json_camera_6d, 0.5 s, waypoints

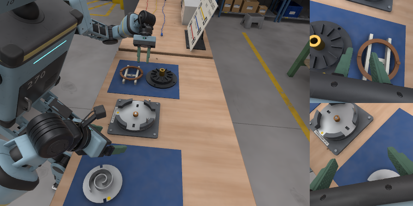R -137 110 576, 37 21 90, 77 47 -43, 100. L -61 -217 962, -9 99 4, -100 -9 1, 34. Camera 606, 6 -72 -70
{"right": {"position": [-0.137, 0.110, 0.576], "rotation": [0.514, -0.858, -0.014, 0.772, 0.469, -0.429], "gripper": 0.100}, "left": {"position": [-0.061, -0.217, 0.962], "rotation": [-0.010, 0.041, -0.999, -0.996, -0.093, 0.006], "gripper": 0.034}}

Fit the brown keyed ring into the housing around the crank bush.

{"right": {"position": [-0.171, 0.190, 0.508], "rotation": [0.426, -0.902, 0.070, 0.866, 0.384, -0.320], "gripper": 0.100}, "left": {"position": [-0.061, -0.217, 0.961], "rotation": [-0.010, 0.042, -0.999, -0.996, -0.091, 0.006], "gripper": 0.034}}
